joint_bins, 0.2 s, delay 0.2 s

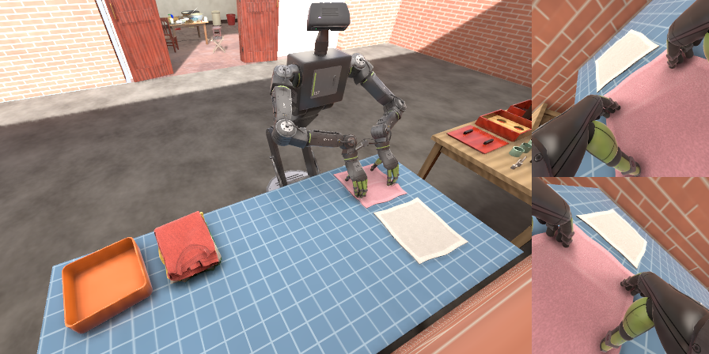R joints 67 27 -93 97 30 -71 81, 518 -58 796, 1 0 -100, 100 2 1, 96, tips 15 -12 123, 21 105 125, 4 104 125, -12 98 122, -28 98 105. L joints 49 32 -70 101 22 -77 67, 513 108 796, 0 1 -100, -100 -2 0, 96, tips 15 13 122, 21 -103 125, 4 -105 124, -12 -100 122, -28 -99 105. Torso joints 407. Base. Camera 1078 -784 1607, -67 31 -68, 42 91 0

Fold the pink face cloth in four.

128 128 128 128 128 128 128 113 129 139 127 128 122 128 128 126 128 128 128 128 128 128 128 128 128 128 128 128 128 128 195 128 123 128 128 130 128 128 129 128 128 128 128 128 128 128 128 128 128 128
